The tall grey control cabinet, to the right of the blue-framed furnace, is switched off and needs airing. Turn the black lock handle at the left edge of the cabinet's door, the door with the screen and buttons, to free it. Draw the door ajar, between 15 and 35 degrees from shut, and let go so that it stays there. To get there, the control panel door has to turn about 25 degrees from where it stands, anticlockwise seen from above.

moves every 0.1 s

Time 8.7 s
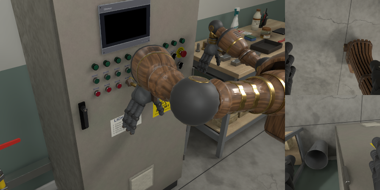C531 R595671604500600500421500439126t500425645i523574647m500574647r477574647e645642540 L500645443500600500579500562126t500576645i523426647m500426647r477426647e524574361

Lt500499500i500501500m500501500r500501500
R501500501501500501500 L499501501501498499500t500491500i500509500m500509500r500509500
R503500503504499504500 L497503503504496496500t500488500i500512500m500512500r500512500
R511500504506498506500 L494505505507493493500t500489500i500511500m500511500r500511500
R522500505508496508500 L491509506509490491500t500492500i500511500m500511500r500511500
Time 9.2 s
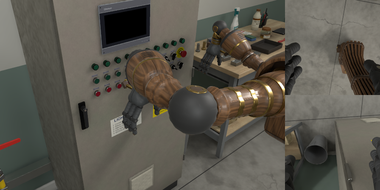C531 R599671606493600507422499437126t500425645i523574647m500574647r477574647e648646539 L498647445507599507573490567107t500564645i523439647m500439647r477439647e523579360

R531499503508495509500 L490511507509489490500t500493500i500511500m500511500r500511500
R537500498507495508500 L490511508510488489500t500494500i500511500m500511500r500511500
R539500494506495507500 L490510508510488489500t500494500i500511500m500511500r500511500e499534495
R539500491505495505500 L490511508511488489500t500493499i500511500m500511500r500511500e499535498
R533500491504496503500 L489511508510488489500t500492499i500511500m500511500r500511500e501513498
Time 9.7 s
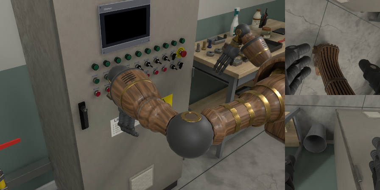C531 R618670604479596518429498430126t500425645i523574647m500574647r477574647e671662536 L493653450524592529551462577081t500555645i523456647m500456647r477456647e522594359

R524500492502497502500e532508499 L489512507510488490500t500491500i500511500m500511500r500511500e500506500
R515501495500498500500 L489512507510488490500t500490500i500505500m500505500r500505500e501515499
R506499499500499500500 L489510508511488490500t500490500i500505500m500505500r500505500
L489512507511488489500t500490500i500504500m500504500r500504500
L489512507510488489500t500490500
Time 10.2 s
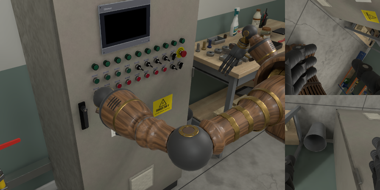C531 R623671602478596519431498428126t500425645i523574647m500574647r477574647e681664536 L487660454533579553523439576059t500542645i523465647m500465647r477465647e523603358

L489512507510488490500t500497499i500503499m500503499r500503499
R500499500 L490512507511489490500t500486497i500509498m500509498r500509498
L491512507511489489500t500498500i500501500m500501500r500501500
L491511507510488489500t500487498i500505499m500505499r500505499
L490511507510488489500t500502501i500496501m500496501r500496501
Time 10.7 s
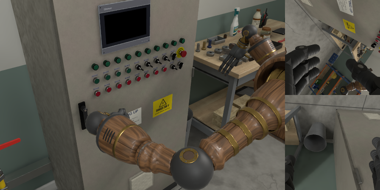C531 R623671602478596519431498428126t500425645i523574647m500574647r477574647e680664536 L482666458533559573493424565042t500531644i523471646m500471646r477471646e526619359

L490512507510488489500t500502501
L490512507510488490500
L491512506510488490500
L491512506511488489500
L491512507511488489500
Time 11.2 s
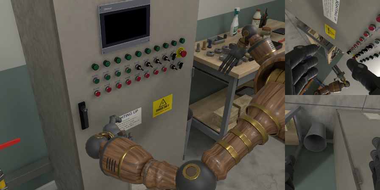C531 R623671602478596519431498428126t500425645i523574647m500574647r477574647e680664536 L476672462525537590463418544049t500534645i523467647m500467647r477467647e530633362

L490512508510488489500
L490513507510488489500
L490512507510488489500
L490512507510488489500
L491512508511488489500
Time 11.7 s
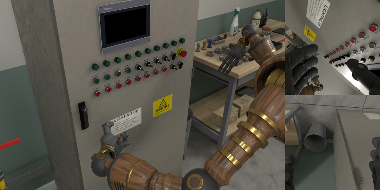C531 R623671602478596519431498428126t500425645i523574647m500574647r477574647e680664536 L470678467509515598439423517049t500534645i523467647m500467647r477467647e535645367

L491512508511488489500
L490512508510489489500
L490513508510489489500
L490513508510488489500
L490512508510488489500
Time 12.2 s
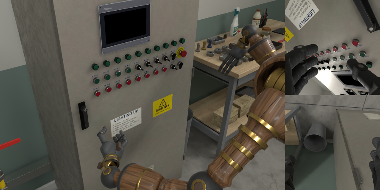C531 R623671602478596519431498428126t500425645i523574647m500574647r477574647e680664536 L464685471489495599423437488049t500534645i523467647m500467647r477467647e541657375

L490511509510488489500
L490513509510488488500
L490513509510488488500
L490512509510489488500
L490512509510489488500
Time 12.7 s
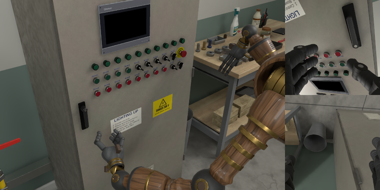C531 R623671602478596519431498428126t500425645i523574647m500574647r477574647e680664536 L458692476466482592417461461049t500534645i523467647m500467647r477467647e546665385

L490512509510488489500
L490512510510488489500
L489512510510489488500
L489512510509489487500
L489512510509489487500
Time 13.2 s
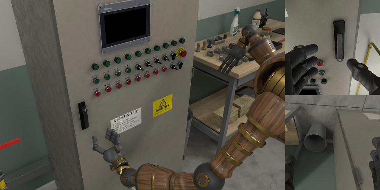C531 R623671602478596519431498428126t500425645i523574647m500574647r477574647e680664536 L451698482442477578421489439049t500534645i523467647m500467647r477467647e550670397

L491510509508490489500
L493507507507492492500
L496504504504495495500
L498502501
hold
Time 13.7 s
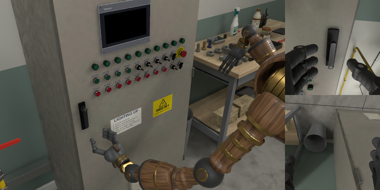C531 R623671602478596519431498428126t500425645i523574647m500574647r477574647e680664536 L448701484432478570428502431049t500534645i523467647m500467647r477467647e552672405

hold
hold
hold
L494492506t500495500i500505500m500505500r500505500
L487485512
L481481518t500494500i500505500m500505500r500505500
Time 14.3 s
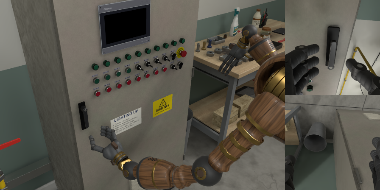C531 R623671602478596519431498428126t500425645i523574647m500574647r477574647e680664536 L446698487433478570427502431044t500532645i523470647m500470647r477470647e550671407

L479482521t500494500i500505500m500505500r500505500
L480484521t500494500i500505500m500505500r500505500
L482488518t500494500i500505500m500505500r500505500
L486491514t500494500i500505500m500505500r500505500
L489494510t500494500i500505500m500505500r500505500
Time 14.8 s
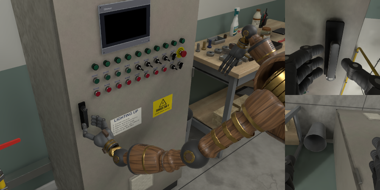C531 R623671602478596519431498428126t500425645i523574647m500574647r477574647e680664536 L436691497433477570427502431029t500523645i523477647m500477647r477477647e542664419

L493497506t500494500i500505500m500505500r500505500
L496498504t500494500i500505500m500505500r500505500
L498499502t500494500i500505500m500505500r500505500
L499499502t500494500i500505500m500505500r500505500
Lt500500499i500505500m500505500r500505500
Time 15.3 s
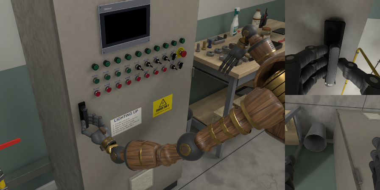C531 R623671602478596519431498428126t500425645i523574647m500574647r477574647e680664536 L433690499432478570428502431014t500517646i523485647m500484647r477484647e539661424

Li500505500m500506500r500503500
Lt500500499i500506500m500501500r500500499
Li500506500
Lt500499500i500506500
Lt500488495i500505497m500509497r500507498
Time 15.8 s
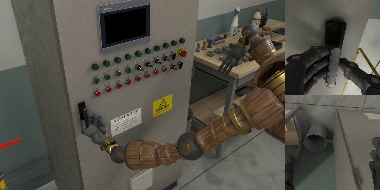C531 R623671602478596519431498428126t500425645i523574647m500574647r477574647e680664536 L433690500433478570427502431015t500518645i523491648m500486647r477485646e539661424

L500499499501500500500t500477489i500510494m500515494r500513496
L502499501503501496500t500469482i500516491m500520491r500517493
L505499502506501492500t500470483
L507499504509502489500i500513493m500518492
L509498506511502487500t500471484i500513494r500517493
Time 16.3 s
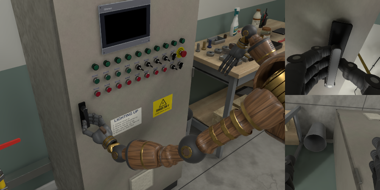C531 R623671602478596519431498428126t500425645i523574647m500574647r477574647e680664536 L434690500432479570427515433010t500516644i523493646m500488646r477487646e541663422

L510497506512502486500
L510496506512503485500
L509496506512503485500
L509495506512502486500
L509494506513502486500
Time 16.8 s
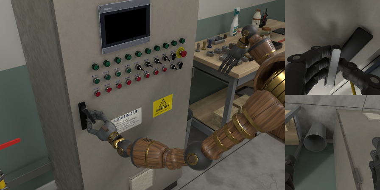C531 R623671602478596519431498428126t500425645i523574647m500574647r477574647e680664536 L439688504429482568433547443010t500516644i523493646m500488646r477487646e546667419

L509494505513503486500
L508493505513503486500
L508492505513502486500
L508491505513502486500
L508491505513502487500
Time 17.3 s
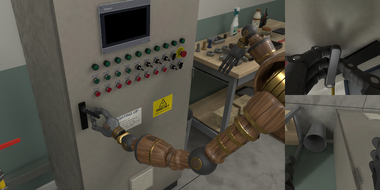C531 R623671602478596519431498428126t500425645i523574647m500574647r477574647e680664536 L442685506427485567448575459010t500516644i523493646m500488647r477487646e550670416

L507490504514502487500
L506490504514502486500
L506489503514502486500
L506488503514502487500
L505488503514502487500t500472485r500519492
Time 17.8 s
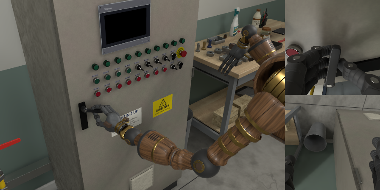C531 R623671602478596519431498428126t500425645i523574647m500574647r477574647e680664536 L444681508425488565468593481010t500515644i523492646m500488647r477486646e552671414

L504488502514501487500
L504488501513501488500
L503488500512501489500
L505490497509500492500
L508492493506499496500
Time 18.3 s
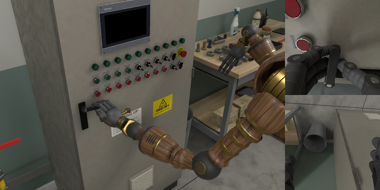C531 R623671602478596519431498428126t500425645i523574647m500574647r477574647e680664536 L445676508423491563489599501010t500515644i523492647m500488647r477486647e553672413

L513495487503498498500
L519496481502496500500t500473486r500520491
L526496475501495500500
L532497470501494500500
L538497466501492501500
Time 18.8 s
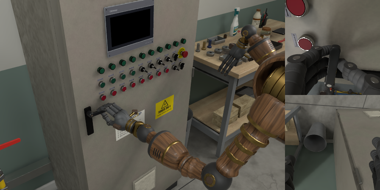C531 R623671602478596519431498428126t500425645i523574647m500574647r477574647e680664536 L455676498418491556491600502010t500515644i523492647m500488647r477486647e560676401

L542497464500491501500
L545497465501491500500
L545497467501491501500
L545497469501491501500
L546498471501491501500
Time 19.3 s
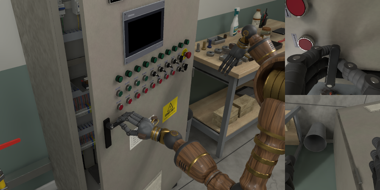C531 R623671602478596519431498428126t500425645i523574647m500574647r477574647e680664536 L478676479409492541491600500010t500515644i523492647m500488647r477486647e580680384

L544498474501492501500
L541498477501493501500
L535498482501493501500
L529498486501494501500
L521498490500496501500
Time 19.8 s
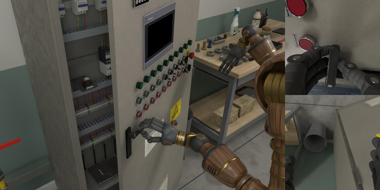C531 R623671602478596519431498428126t500425645i523574647m500574647r477574647e680664536 L499675467404491528491600499010t500515644i523492647m500488647r477487646e604680380

L515498493500498501500i500515492r500520490
L509498496501499501500
L506498497501499501500
hold
hold
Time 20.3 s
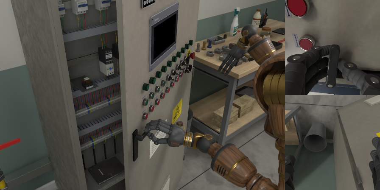C531 R623671602478596519431498428126t500425645i523574647m500574647r477574647e680664536 L504675465404491525490600499010t500515644i523492647m500488647r477487646e611680381

hold
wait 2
L502499499t500484493i500509495m500511495r500512494
L503499498t500497499i500502499m500502499r500502499
L503499498t500501500i500499500m500499500r500499500
L505499497t500502500i500498500m500498500r500498500
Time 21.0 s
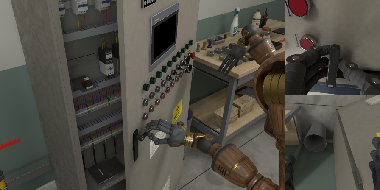C531 R623671602478596519431498428126t500425645i523574647m500574647r477574647e680664536 L504675464404490525490599499014t500518644i523490647m500487647r477486646e612680380

L511499492t500503500i500497500m500497500r500497500
L519500487t500505500i500492499m500491500r500494500
L527500480t500516500i500481499m500484500r500486500
L532500474t500516500i500479499m500483499r500484500
L531500472t500511500i500485500
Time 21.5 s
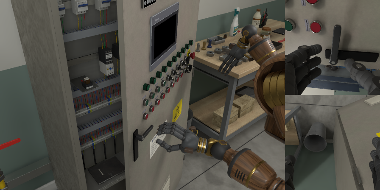C531 R623671602478596519431498428126t500425645i523574647m500574647r477574647e680664536 L517675454404491525490600499044t500532644i523471646m500470647r477471647e624674373

L526500473i500493500m500494500
L517499479i500498500
L508499486
L503500493
hold
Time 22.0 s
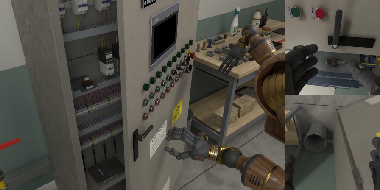C531 R623671602478596519431498428126t500425645i523574647m500574647r477574647e680664536 L524675446404490525490599499050t500535644i523467647m500467647r477467646e632666364

hold
hold
L500500500
hold
hold
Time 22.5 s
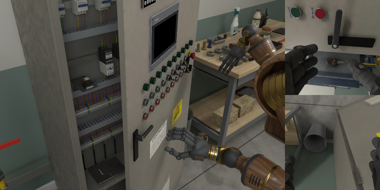C531 R623671602478596519431498428126t500425645i523574647m500574647r477574647e680664536 L524675446404490525490599499050t500535644i523467647m500467647r477467646e632666364

hold
hold
hold
